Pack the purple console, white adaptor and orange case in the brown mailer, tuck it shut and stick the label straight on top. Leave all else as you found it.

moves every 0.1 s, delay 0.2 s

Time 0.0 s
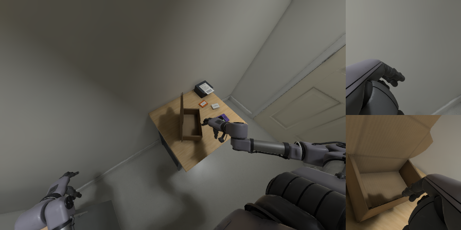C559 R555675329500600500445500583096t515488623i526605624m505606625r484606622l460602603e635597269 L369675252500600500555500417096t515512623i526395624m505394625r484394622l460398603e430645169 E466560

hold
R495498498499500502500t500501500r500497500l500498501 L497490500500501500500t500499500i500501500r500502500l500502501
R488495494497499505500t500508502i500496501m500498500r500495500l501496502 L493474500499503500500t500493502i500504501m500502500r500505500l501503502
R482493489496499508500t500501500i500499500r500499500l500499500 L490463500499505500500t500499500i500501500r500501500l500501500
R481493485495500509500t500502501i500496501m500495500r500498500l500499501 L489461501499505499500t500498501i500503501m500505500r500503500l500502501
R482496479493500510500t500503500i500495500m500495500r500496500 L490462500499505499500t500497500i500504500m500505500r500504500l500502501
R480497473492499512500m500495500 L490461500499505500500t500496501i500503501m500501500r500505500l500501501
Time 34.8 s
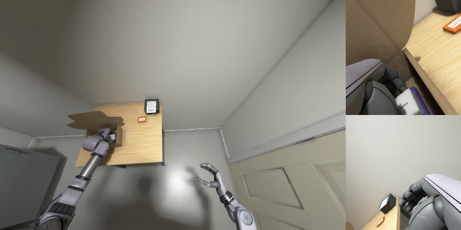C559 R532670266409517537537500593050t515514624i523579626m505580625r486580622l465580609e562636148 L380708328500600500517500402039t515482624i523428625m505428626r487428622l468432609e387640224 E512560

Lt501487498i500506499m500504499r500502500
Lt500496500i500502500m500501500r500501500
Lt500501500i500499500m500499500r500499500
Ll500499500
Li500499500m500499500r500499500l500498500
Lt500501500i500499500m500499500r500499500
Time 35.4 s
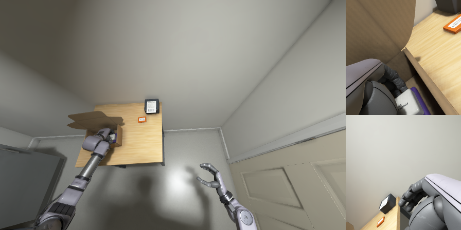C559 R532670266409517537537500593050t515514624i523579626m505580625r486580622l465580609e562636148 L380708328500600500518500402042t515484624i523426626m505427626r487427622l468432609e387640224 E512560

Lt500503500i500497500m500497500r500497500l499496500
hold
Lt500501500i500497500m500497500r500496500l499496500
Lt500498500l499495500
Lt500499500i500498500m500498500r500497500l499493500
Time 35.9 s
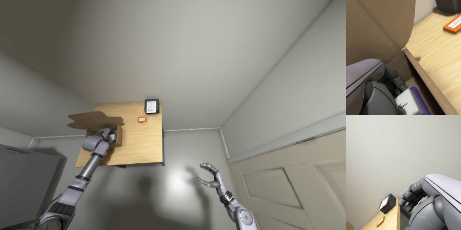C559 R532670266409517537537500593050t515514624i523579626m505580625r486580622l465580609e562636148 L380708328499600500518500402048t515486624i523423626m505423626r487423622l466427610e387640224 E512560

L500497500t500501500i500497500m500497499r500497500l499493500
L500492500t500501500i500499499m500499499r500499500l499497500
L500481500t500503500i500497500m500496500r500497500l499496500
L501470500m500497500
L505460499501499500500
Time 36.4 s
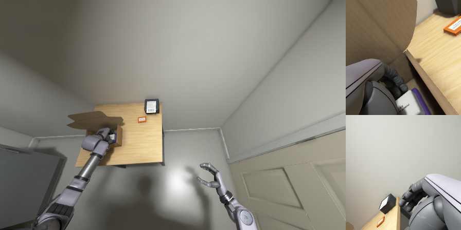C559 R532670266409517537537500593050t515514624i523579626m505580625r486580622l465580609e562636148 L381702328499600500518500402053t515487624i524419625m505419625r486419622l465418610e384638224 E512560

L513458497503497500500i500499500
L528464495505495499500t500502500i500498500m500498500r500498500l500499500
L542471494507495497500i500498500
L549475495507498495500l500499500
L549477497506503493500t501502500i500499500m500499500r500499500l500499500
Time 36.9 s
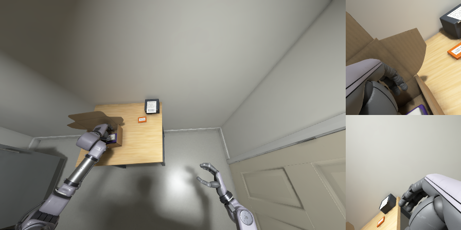C559 R532670266409517537537500593050t515514624i523579626m505580625r486580622l465580609e562636148 L395682326501600509524509403058t514490624i524417626m505416625r486417622l464416610e380635218 E512560

L549478501505510492500t501503500i500497500m500498500r500497500l500498500
L547481505504514491500
L546484510504516491500
L543487515504516493500t500501500m500499500l500499500
L539491526505515494500t500502500i500498500m500497500r500498500l500498500
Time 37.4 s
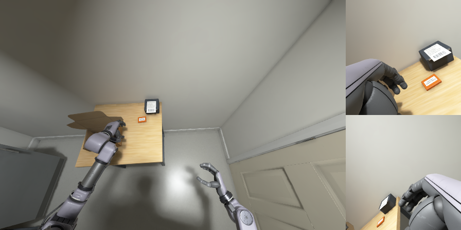C559 R532670266409517537537500593050t515514624i523579626m505580625r486580622l465580609e562636148 L419672327517597515508514401063t515492624i524414626m505414625r486414622l464414610e393643218 E512560

L531499537505513495500
L517509545503506498500l500499500
L505518548501498501500t500502500i500499500r500499500l500499500
L497527547498493504500t500503500i500498500m500498500r500498500l500498499
L493533543494489506500t500502500
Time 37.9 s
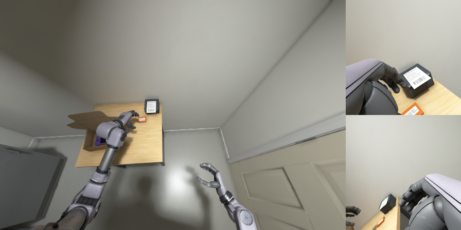C559 R532670266409517537538500593050t515514624i523579626m505580625r486580622l465580609e562636148 L432675350524595518494520402068t515495624i524412626m505411625r486412622l463412609e410649236 E512560

L492535538492487509500m500499500
L494536533490487511500t500501500i500499500m500499500r500498500
L499535527489488512500t500502500i500498500m500499500l499496499
L504529521490490512500
L503518511494494508500m500499500
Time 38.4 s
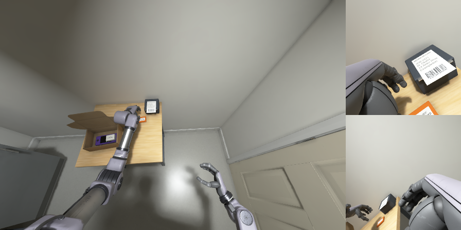C559 R532670266409517537538500593050t515514624i523579626m505580625r486580622l465580609e562636148 L430694368505600504513503401073t515497624i524409626m505409625r485409622l463412609e429644259 E512560

L501506503498498504500
hold
L498501499
hold
hold
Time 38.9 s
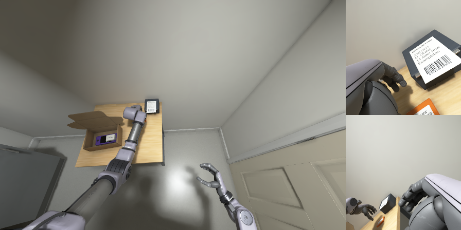C559 R532670266409517537537500593050t515514624i523579626m505580625r486580622l465580609e562636148 L430697370500600500516500401074t515498624i525409626m505409625r485409622l463410609e434641265 E512560

hold
L499501500
hold
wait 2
L500516499
L500531499500501500500t500498500i500501500m500502500r500501500l500502501
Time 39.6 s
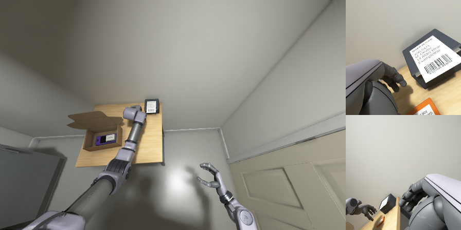C559 R532670266409517537537500593050t515514624i523579626m505580625r486580622l465580609e562636148 L430697370500600500516500401074t515498624i525409626m505409625r485409622l463410609e434641265 E512560

L500533499i500499500m500501500r500503500
L500525500t500494500i500502500m500502500r500505500l501504501
L500520501t500498500i500501500r500500499l500502500
L501516500t500496500i500504500m500505500r500502500l501504500
L501509500t500494500i499506500m500508500r500505500l501506500
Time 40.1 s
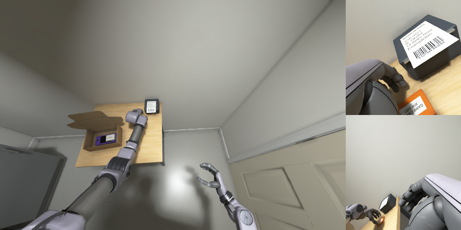C559 R532670266409517537537500593050t515514624i523579626m505580625r486580622l465580609e562636148 L430712370500600500516500401068t515494624i524410626m505411625r486412622l464414610e436639268 E512560

L500502500t500491500i499509500m500510500r501509500l502509500
Lt500489500i499510500m500510500r501510500l501504500
Lt500496500i499510500m500505500r500505500l501504500
Lt500502500i500505500m500499500r500505500l501503500
Lt500498500i500500499m500501500r500501500l501504500
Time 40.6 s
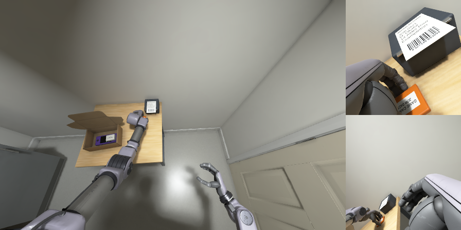C559 R532670266409517537537500593050t515514624i523579626m505580625r486580622l465580609e562636148 L430714370500600500516500401049t515485624i523420626m505421625r486421622l465422610e436639269 E512560

Lt501490499i500501499m500502499r500501500
Lt501484498i500504499m500504499r500501500
Lt501485498i500506500m500504499
Lt500485498i499508499m500506499l500501500
Lt500486498r500503499l500502500
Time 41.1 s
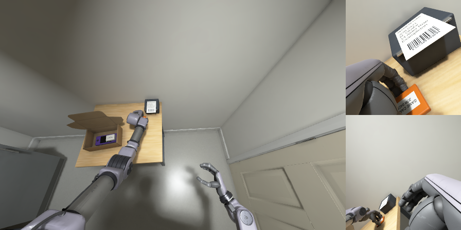C559 R532670266409517537537500593050t515514624i523579626m505580625r486580622l465580609e562636148 L430714370500600500516500401048t516484624i523421625m505422625r486422622l466426610e436639269 E512560

hold
L501500500
hold
hold
hold
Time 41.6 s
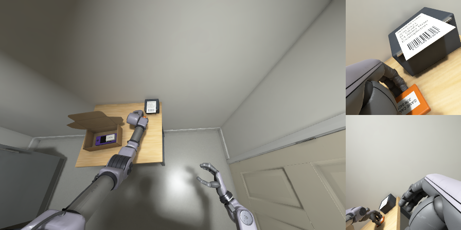C559 R532670266409517537537500593050t515514624i523579626m505580625r486580622l465580609e562636148 L430714370500600500516500401047t515485624i523422625m505422625r487423621l467428610e436639269 E512560

L500488500
L501474500
L503465496500501500500
L507461490499503500500
L514470476499506500500
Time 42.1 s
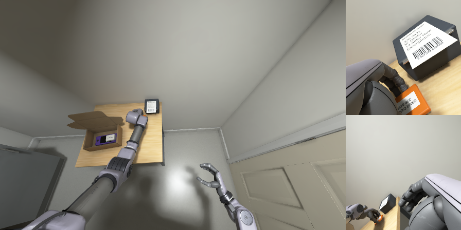C559 R532670266409517537537500593050t515514624i523579626m505580625r486580622l465580609e562636148 L431704369500600500515500401047t515485624i523422625m505422625r487423621l467428610e435641265 E512560

L521480463498509500500
L523484455498511500500
L520482455498511500500
L515480455499510500500
L512480455499509499500
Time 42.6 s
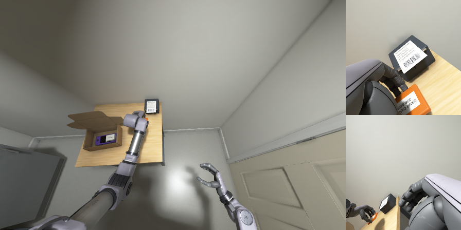C559 R532670266409517537537500593050t515514624i523579626m505580625r486580622l465580609e562636148 L441690347499600498497498400047t515485624i523422625m505422625r487423621l467428610e436650246 E512560

L510479453498509499500
L508479456498508499500
L504487473499505500500
L501496491
hold
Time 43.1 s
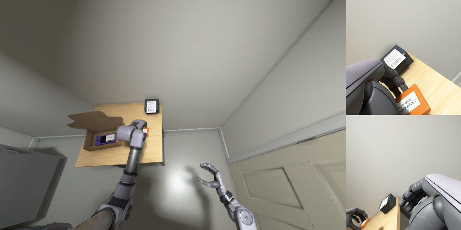C559 R532670266409517537537500593050t515514624i523579626m505580625r486580622l465580609e562636148 L445681328499600498485498401047t515485624i523422625m505422625r487423621l467428610e438653228 E512560

hold
hold
hold
B500501503
B501503512
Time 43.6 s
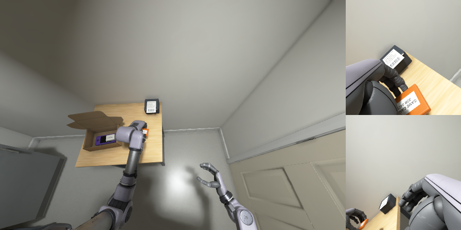C559 R532670266409517537537500593050t515514624i523579626m505580625r486580622l465580609e562636148 L445681328499600497485497401047t515485624i523422625m505422625r487423621l467428610e438653228 E512560

B502506524
B503508537
B503511548
B504513558
B505515567
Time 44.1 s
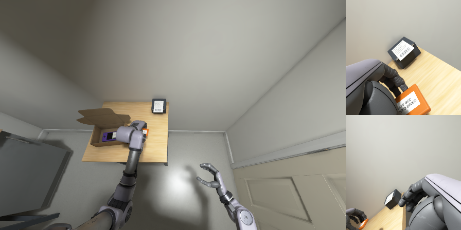C559 R532670266409517537537500593050t515514624i523579626m505580625r486580622l465580609e562636148 L445681328499600497485497401047t515485624i523422625m505422625r487423621l467428610e438653228 E512560

B505516572
B505517575
B505518576
B505517574
B504516570
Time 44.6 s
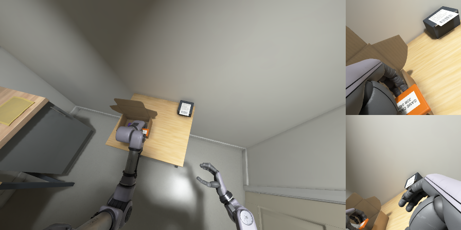C559 R532670266409517537537500593050t515514624i523579626m505580625r486580622l465580609e561636146 L445681328499600497485497401047t515485624i523422625m505422625r487423621l467428610e440653229 E512560

B504515565
B504513557
B503511549
B502508537
B502505525
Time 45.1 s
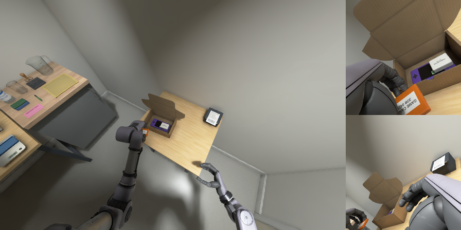C559 R532670266409517537537500593050t515514624i523579626m505580625r486580622l465580609e562636148 L445681328499600497485497401047t515485624i523422625m505422625r487423621l467428610e438653228 E512560

B501502511
hold
hold
hold
hold
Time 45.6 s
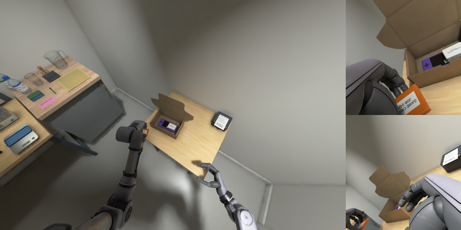C559 R532670266409517537537500593050t515514624i523579626m505580625r486580622l465580609e562636148 L445681328499600497485497401047t515485624i523422625m505422625r487423621l467428610e438653228 E512560

hold
L513496517500504500500
L527492534500509500500
L535493542501511499500
L535500540501511499500
L535508536501511499500
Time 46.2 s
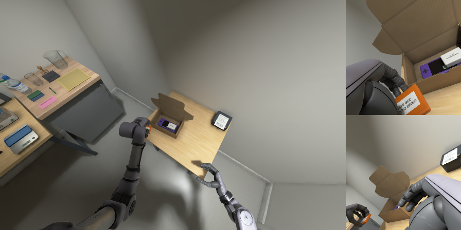C559 R532670266409517537538500593050t515514624i523579626m505580625r486580622l465580609e562636148 L453679337499600497476497403047t515485624i523422625m505422625r487423621l467428610e445651240 E512560

L537513534502511499500
L537518531502511500500
L535521527502510500500
L522515516502506500500
hold
